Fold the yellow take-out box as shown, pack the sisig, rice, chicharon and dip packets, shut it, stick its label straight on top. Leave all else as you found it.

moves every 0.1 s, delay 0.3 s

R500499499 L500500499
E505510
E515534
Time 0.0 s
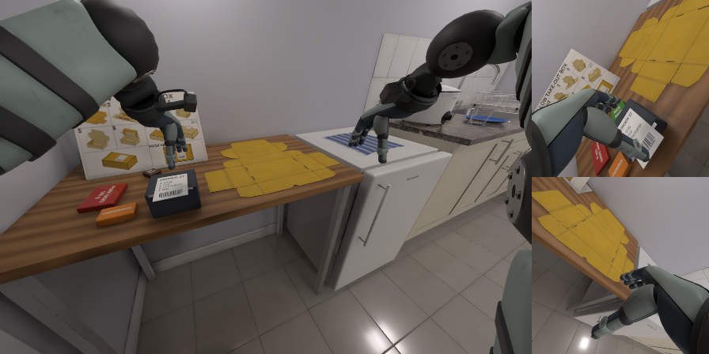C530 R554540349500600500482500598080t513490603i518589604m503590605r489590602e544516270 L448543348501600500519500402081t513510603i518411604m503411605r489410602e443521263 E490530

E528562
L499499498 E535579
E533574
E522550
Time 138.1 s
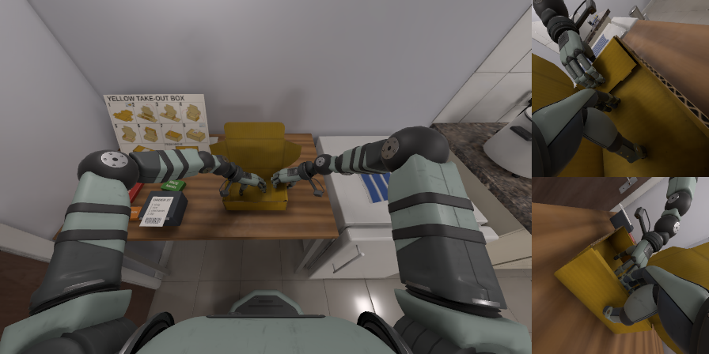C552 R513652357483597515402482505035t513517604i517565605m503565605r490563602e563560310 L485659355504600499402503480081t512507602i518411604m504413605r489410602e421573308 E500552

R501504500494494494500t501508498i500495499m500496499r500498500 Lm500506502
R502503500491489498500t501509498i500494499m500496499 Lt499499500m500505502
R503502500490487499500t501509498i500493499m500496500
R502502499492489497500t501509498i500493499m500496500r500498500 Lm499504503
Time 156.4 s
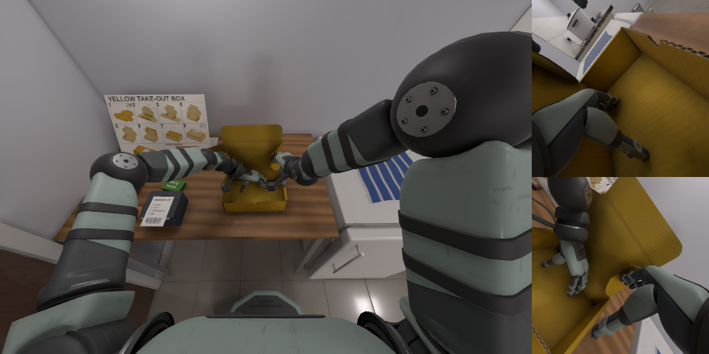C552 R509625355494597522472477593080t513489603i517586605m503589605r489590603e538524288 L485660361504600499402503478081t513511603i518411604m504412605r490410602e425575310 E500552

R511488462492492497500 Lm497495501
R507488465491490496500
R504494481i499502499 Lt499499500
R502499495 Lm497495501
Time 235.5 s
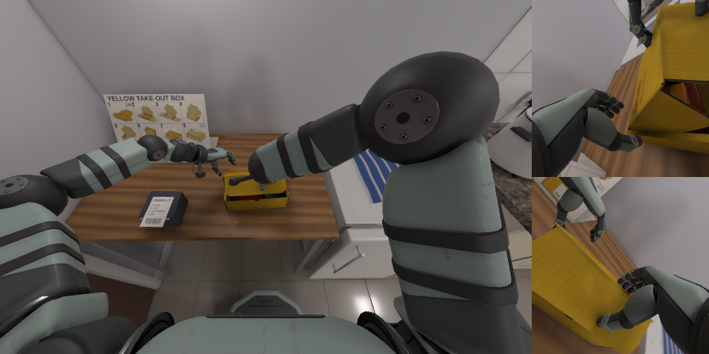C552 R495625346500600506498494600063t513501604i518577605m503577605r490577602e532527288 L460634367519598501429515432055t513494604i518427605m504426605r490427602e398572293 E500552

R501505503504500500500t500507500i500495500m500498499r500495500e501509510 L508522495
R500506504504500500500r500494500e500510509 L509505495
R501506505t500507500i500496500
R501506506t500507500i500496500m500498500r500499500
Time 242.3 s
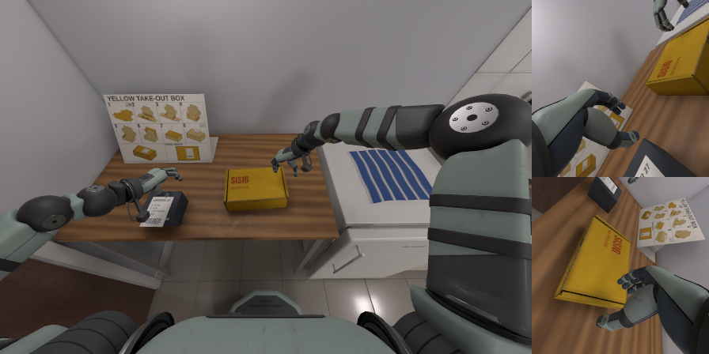C552 R517629358515599498408515536063t513501605i518577605m503578605r489577602e568542301 L421623335515593534465537414043t513487604i520431605m505431605r492466555e372582239 E500552

R512497509501485500500 L501500500500500500500
R505500503500495500500 L501500501
hold
R500498497
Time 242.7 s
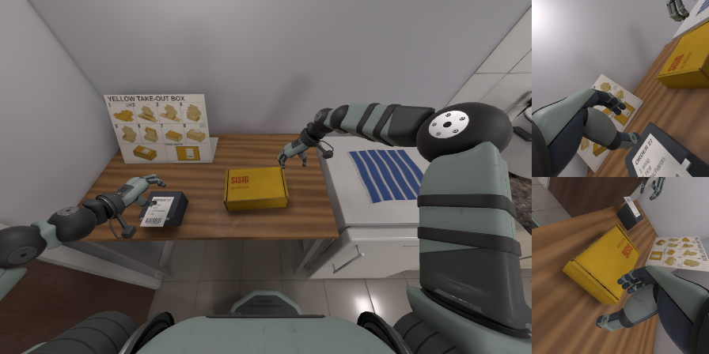C552 R524627365514599505401514500063t513501605i518577605m503578605r489577602e567546304 L414620328512591540475542413044t512489604i520432605m505432605r491466555e374589223 E500552

hold
hold
R501500499
hold
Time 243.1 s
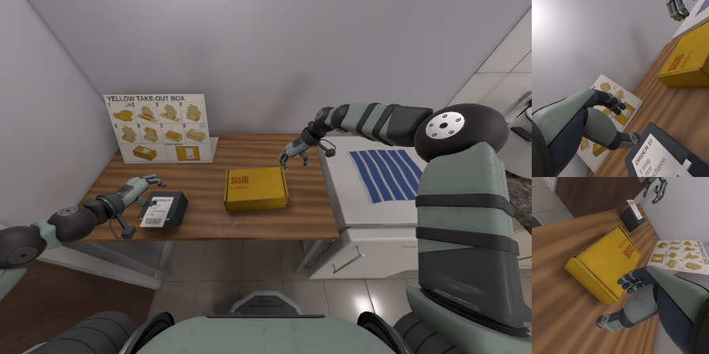C552 R524627365514599505401514498063t513501605i518577605m503578605r489577602e567546304 L414620328512591540475542413044t512489604i520432605m505432605r491466555e374589222 E500552

hold
hold
B498498505
B494493518
R501499498 B489485536
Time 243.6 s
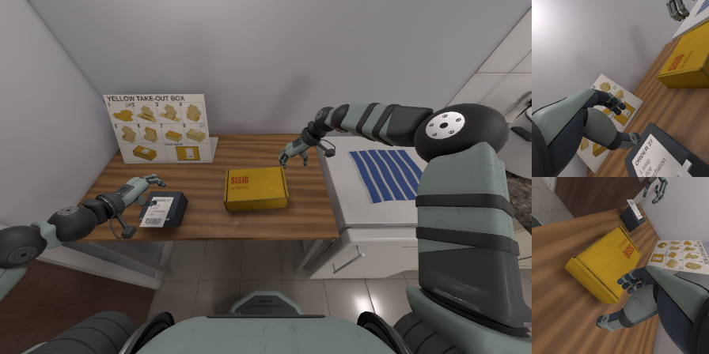C552 R524627364514599505401514498063t513501605i518577605m503578605r489577602e567546304 L414621328512591540475542413044t512489604i520432605m505432605r491466555e374589222 E500552

B484478551
B481475559
B481475559
B483477553
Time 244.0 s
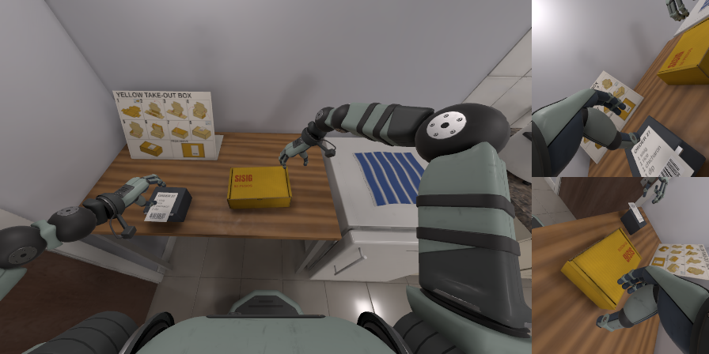C552 R525628364514599505401514498063t513501605i518577605m503578605r489577602e568546302 L414621327512591540475542413044t512489604i520432605m505432605r491466555e375589221 E500552

B487483540
B493491522
hold
hold
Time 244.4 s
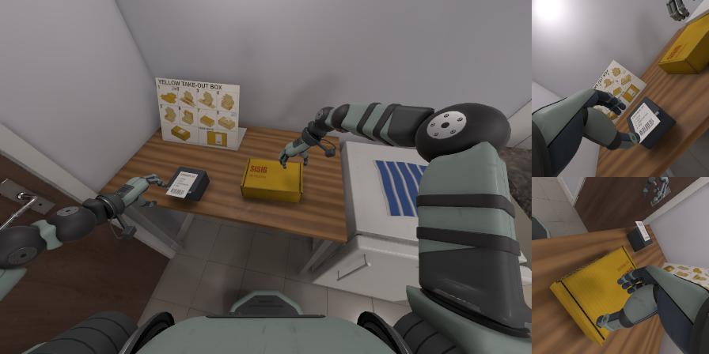C552 R524627365514599506401514498063t513501605i518577605m503578605r489577602e566547305 L414620328512591541475542413044t512489604i520432605m505432605r491466555e375589222 E500552

hold
hold
hold
hold
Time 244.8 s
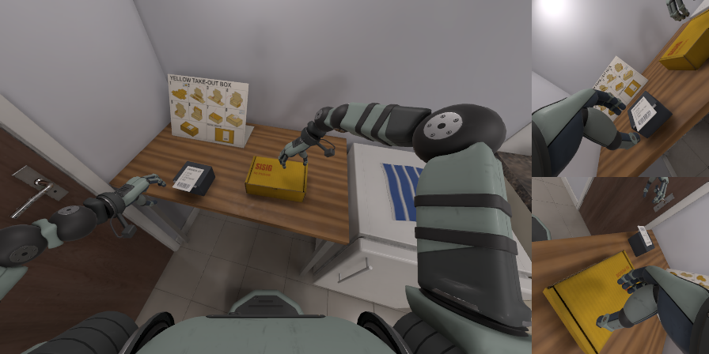C552 R524628365514599505401514498063t513501605i518577605m503578605r489577602e567547304 L414621328512591540475542413044t512489604i520432605m505432605r491466555e374589223 E500552

hold
hold
hold
hold
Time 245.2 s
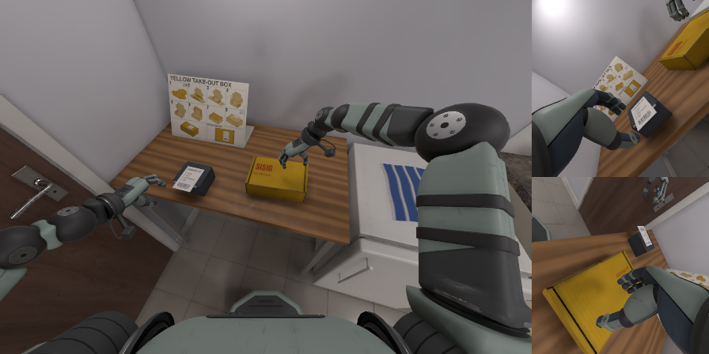C552 R524627364514599506401514498063t513501605i518577605m503578605r489577602e567546304 L414620328512591540475542413044t512489604i520432605m505432605r491466555e374589222 E500552

L503511508507500498500
L504524518514500496500
L503529521517499496500
L502528519516499496500
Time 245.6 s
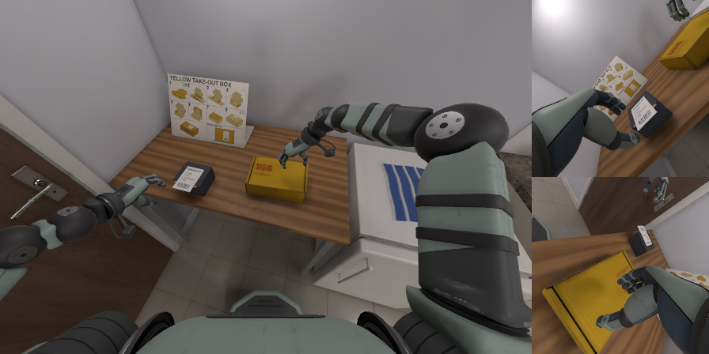C552 R524627364514599505401514498063t513501605i518577605m503578605r489577602e567546304 L414621328512590542475544414044t512489604i520432605m505432605r491466555e374590222 E500552

L500518510510499498500
hold
hold
hold
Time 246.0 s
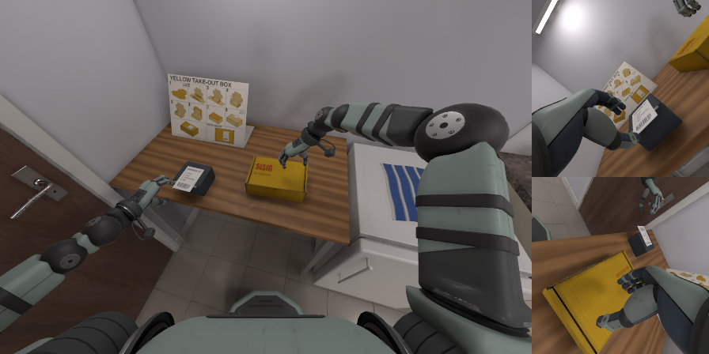C552 R524627364514599505401514498063t513501605i518577605m503578605r489577602e567546304 L415633338517578560479563425044t512489604i520432605m505432605r491466555e373589229 E500552

hold
hold
L500499500
L501499500
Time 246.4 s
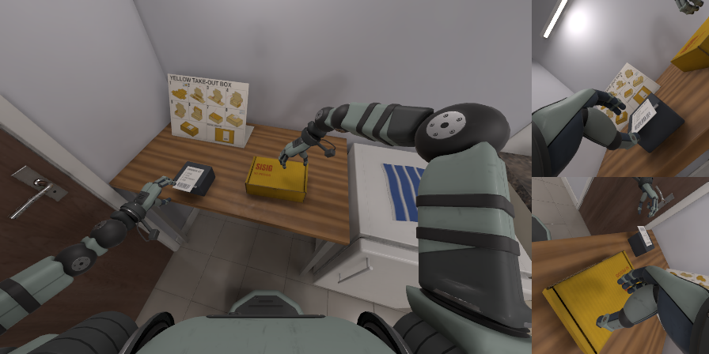C552 R524627364514599505401514498063t513501605i518577605m503578605r489577602e567546304 L415633338517577562479564426044t512489604i520432605m505432605r491466555e373589229 E500552

hold
hold
hold
L504514513
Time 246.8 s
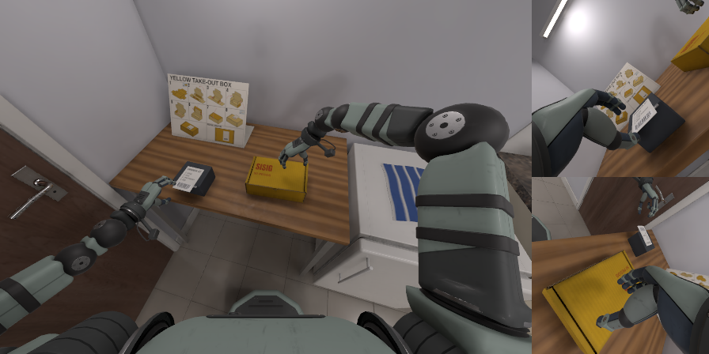C552 R524627364514599505401514498063t513501605i518577605m503578605r489577602e567546304 L415633338517577562479564426044t512489604i520432605m505432605r491466555e373589229 E500552

L506527525t500499500i500501500m500501500
L505521523t500497500e505476564
L505509513501501500500t501492500i500504500m500503500r500500498e506492533
L504500506t500498500i500502500r501500500
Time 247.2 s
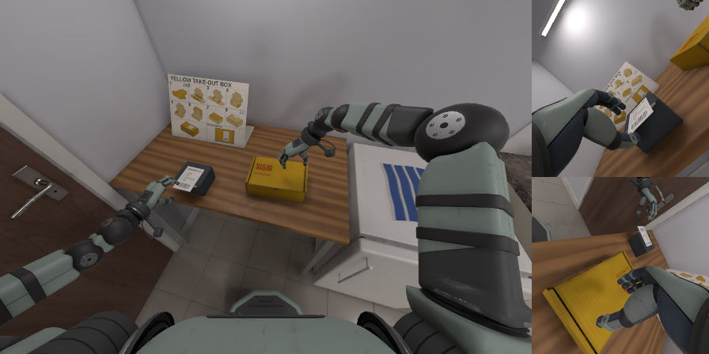C552 R524627365514599506401514498063t513501605i518577605m503578605r489577602e567546304 L416639344517577562479564426044t512489604i520432605m505432605r491466555e373582246 E500552

L503498503t500497500i500502500
L502499502t500502500r500500501
hold
hold
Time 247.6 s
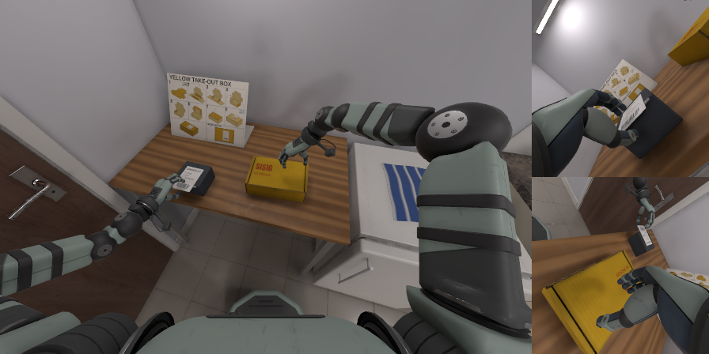C552 R524627364514599505401514498063t513501605i518577605m503578605r489577602e567546303 L418641348518576562479565427037t513484604i520435605m505435605r492466555e374580253 E500552

L501499499t500499500i500501500m500501500
Lt500495500i500505500m500504500
hold
Lt500496500i500505500m500504500
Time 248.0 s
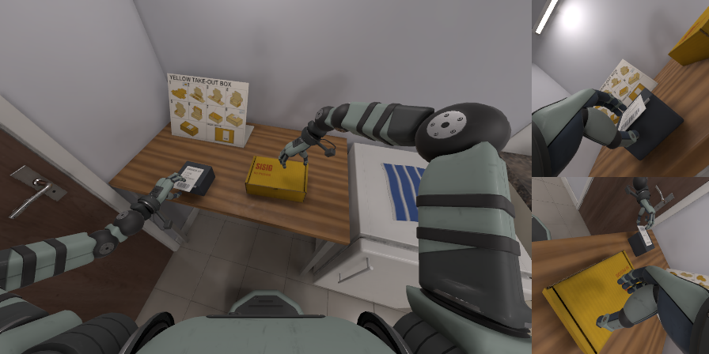C552 R524627364514599505401514498063t513501605i518577605m503578605r489577602e567546303 L418641349518576562479565427038t513486604i520435605m505435605r491466555e374579255 E500552

Lt500496500i500505500m500504500
Lt500496500i500505500m500504500
Lt500496500i500505500m500504500
Lt500496500i500505500m500504500
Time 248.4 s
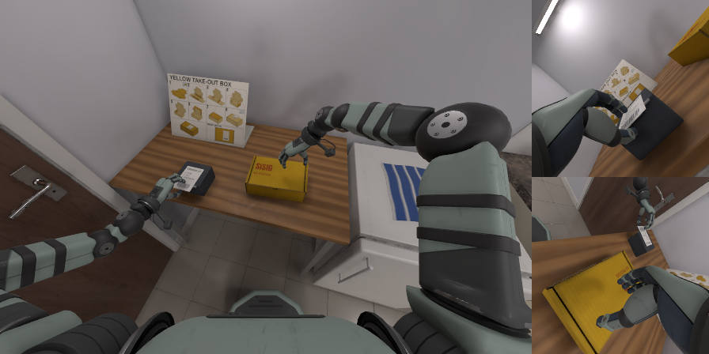C552 R524627364514599505401514498063t513501605i518577605m503578605r489577602e567546303 L418641349518576562479565427027t513480604i520441605m505440605r491466555e374579255 E500552

Lt500496500i500505500m500504500
Lt500496500i500505500m500504500
Lt499496500i500506500m500504500
Lt499496500i500506500m500504500
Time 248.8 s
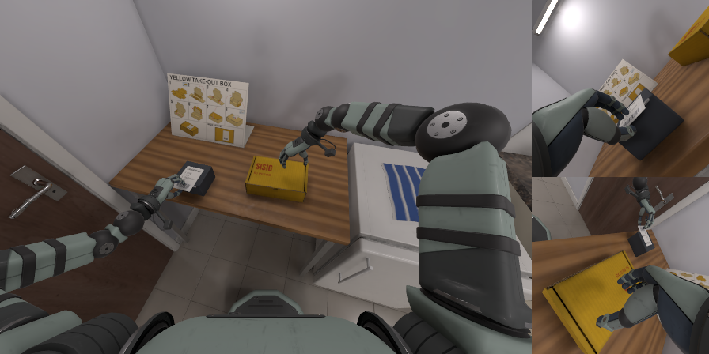C552 R524627364514599505401514498063t513501605i518577605m503578605r489577602e567546303 L418641349518576562479565427017t513476605i520448606m505445605r491466555e374579255 E500552

Lt500495500i500506500m500504500
Lt500495500i500506499m500504500
Lt500494499i500501499m500504500
Lt500499499m500504500
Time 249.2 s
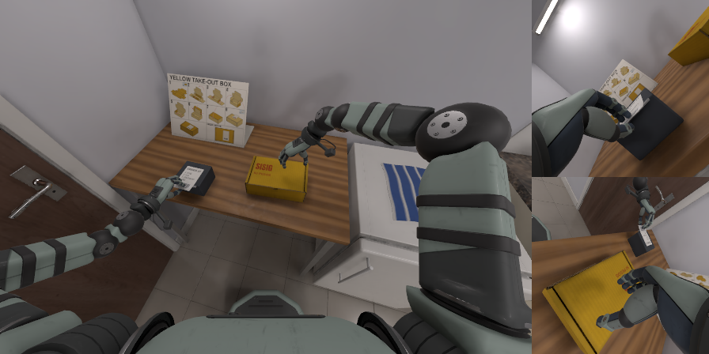C552 R524627364514599505401514498063t513501605i518577605m503578605r489577602e567546303 L418641349518576562479565427008t512472605i520453606m505450605r491466555e374579255 E500552

Lm500505500
Lt500496499i499502500m500501500
Lt501490498i499504499m500502499r500500499
Lr500500498
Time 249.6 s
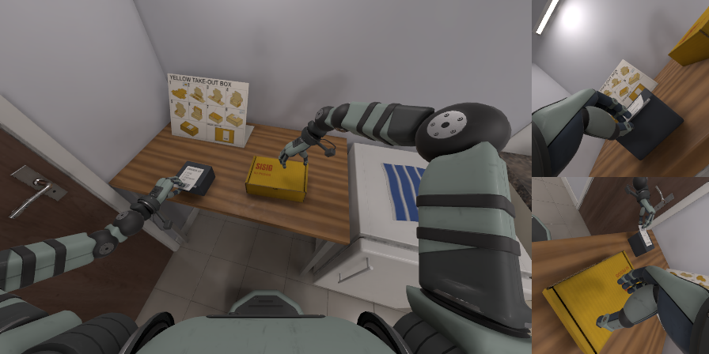C552 R524627364514599505401514498063t513501605i518577605m503578605r489577602e567546303 L418641349518576562479565427005t512472605i520454605m505454605r491466555e374579255 E500552

Lt501490497
Li499504498m500504497r500500498
Lt501491497i499505498r500500498
L501495499t501490497i499506498m499505497r500500498
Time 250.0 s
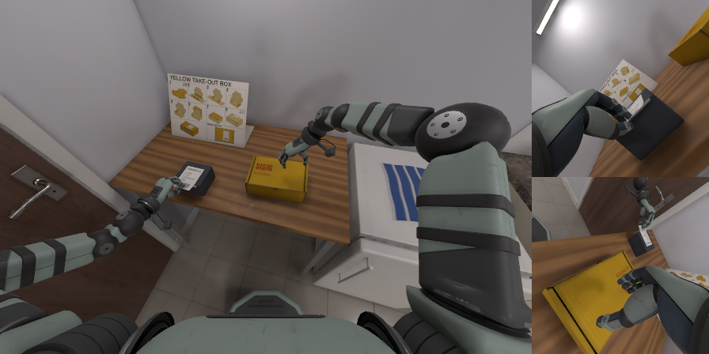C552 R524627364514599505401514498063t513501605i518577605m503578605r489577602e567546304 L418641349518576562479565427003t513469605i520455605m505453606r491466554e374579255 E500552

L501488500r500500498
L502480502t501490496i498507497m499505498r500499498
L503472503t501491497i498508497
L503465504t501490496i498509496m500504498r500499498
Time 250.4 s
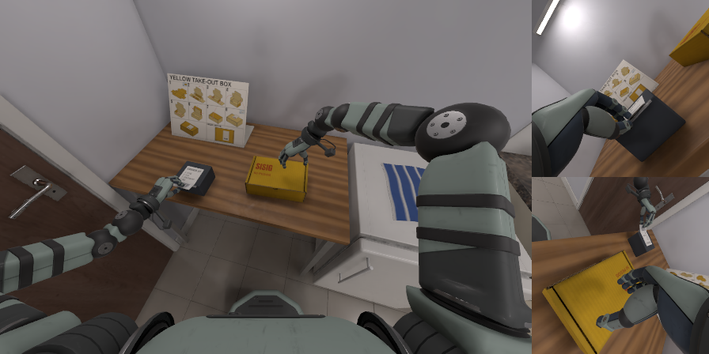C552 R524627364514599505401514498063t513501605i518577605m503578605r489577602e567546303 L418639349518576562479565427000t513466604i520455605m505455604r491466551e374579253 E500552

L503461504t501489496m500505498
L502459501t502487495r500499498
L500459496499500500500r500499498e498509481
L500473494m500506497
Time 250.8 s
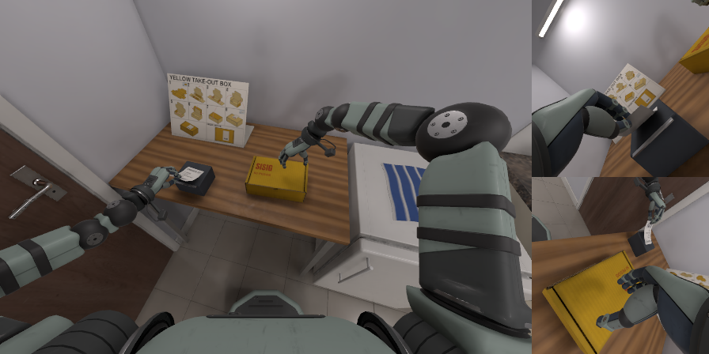C552 R524627364514599505401514498063t513501605i518577605m503578605r489577602e567546303 L419627351518576562479565427000t512465604i520457605m505456604r491465549e373580247 E500552

L500491496
hold
hold
R523499501500508500500 L524498504500499500500
